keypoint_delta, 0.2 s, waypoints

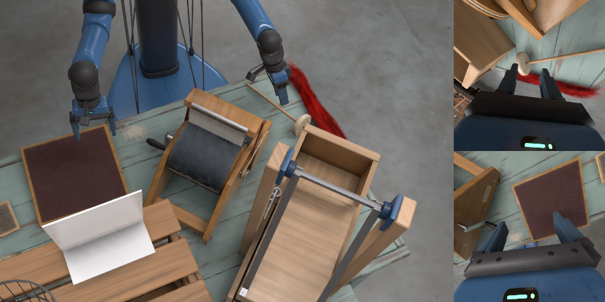R -277 1449 796, 5 96 -27, -98 -1 -21, 94. L 307 1538 1011, 31 90 -30, -20 37 91, 46. Camera 2336, 7 89 46, 100 -8 0

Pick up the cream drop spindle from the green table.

R500500500 L473509516521494500482504494
